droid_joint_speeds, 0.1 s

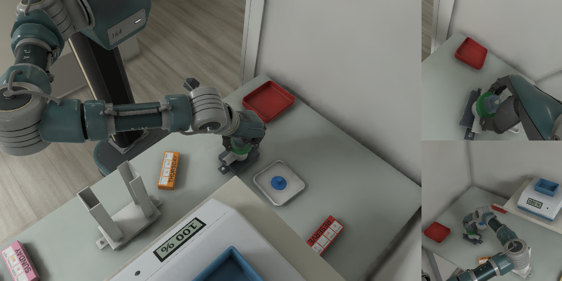R joints 99 40 -104 96 108 -46 -21, 551 -19 78, 1 -1 -100, 33 94 0, 52, tips 16 13 124, 24 80 126, 6 79 125, -10 42 56, -22 42 51. Torso joints 545. Camera 800 -410 738, -38 43 -82, 75 66 -1

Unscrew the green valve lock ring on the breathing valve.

[-0.45, -0.39, 0.66, -0.86, 0.65, -1.29, -2.12, 0.62, 0.000, 0.000, 0.000, 0.000, 0.000, 0.000, 0.000, 0.000, 0.000, 0.000, 0.000, 0.000, 0.000, 0.000, 0.000, -0.006]
